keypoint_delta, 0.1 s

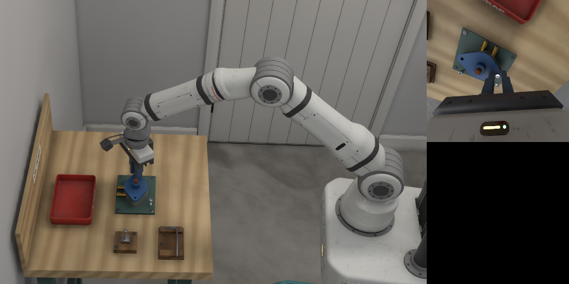R -94 1374 1253, 0 100 0, -56 0 83, 15. Camera 1427, 6 70 71, 100 -9 0

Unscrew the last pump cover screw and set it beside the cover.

R500500500491500512508500487
